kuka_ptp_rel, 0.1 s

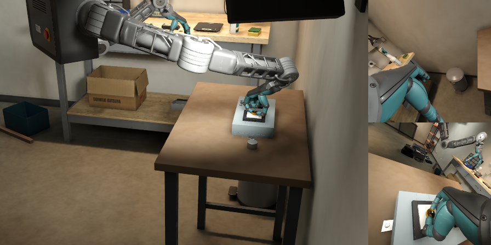R joints 66 58 -78 51 119 -89 -112, 520 -492 54, -1 -2 -100, -16 99 -2, 8, tips 18 31 105, 18 64 107, 6 44 65, -10 41 58. L joints 39 15 -20 98 15 -94 21, 631 187 187, 0 0 -100, -100 0 0, 96, tips 15 12 123, 21 -106 124, 4 -106 125, -13 -107 122. Torso joints 381. Base. Camera -580 -1599 740, 52 74 -42, 82 -57 1

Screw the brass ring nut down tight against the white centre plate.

R: PTP_REL {A1 -2.32, A2 4.61, A3 0.82, A4 7.05, A5 0.50, A6 9.07, A7 10.90}
R: GRIP(0.0)
R: SET_middle({middle_x 0.0, middle_y 1.0, middle_z -1.0})
R: SET_ring({ring_x 0.0, ring_y 1.0, ring_z -2.1})
